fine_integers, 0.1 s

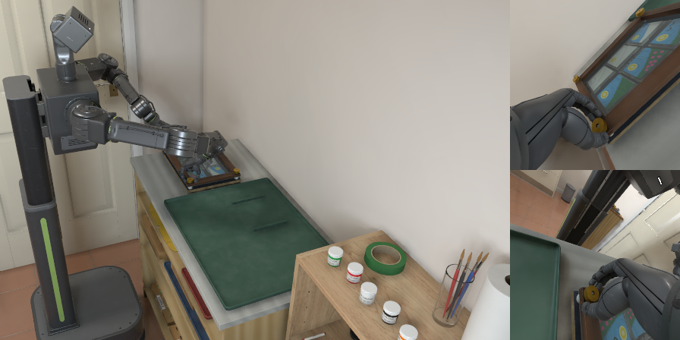R 442 -152 894, 0 0 -100, -79 61 0, 27, tips 13 20 104, 20 59 105, 5 59 105, -8 34 56, -18 33 50. L 443 158 895, 0 0 -100, -100 8 0, 26, tips 13 -19 105, 20 -57 105, 5 -59 105, -9 -34 55, -18 -33 50. Base. Camera -143 -1773 2000, 40 75 -52, 90 -44 6
44189,-15157,89360,13866,-28163,-2,2664,1264,1969,10412,2001,5892,10489,523,5893,10465,-844,3388,5560,-1815,3262,5005,44303,15846,89468,21353,-23029,-6,2589,1279,-1947,10456,1980,-5713,10520,508,-5878,10481,-872,-3360,5534,-1820,-3296,4969,0,0,0

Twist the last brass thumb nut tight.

43888,-15108,89403,13985,-28092,-12,1982,1264,2369,10412,2001,5493,10489,523,5493,10465,-848,3400,5500,-1796,3257,5011,44303,15966,89413,21044,-23301,-14,2076,1179,-1947,10456,1980,-5213,10520,508,-5478,10481,-875,-3360,5535,-1750,-3322,4917,-1,-12,-1
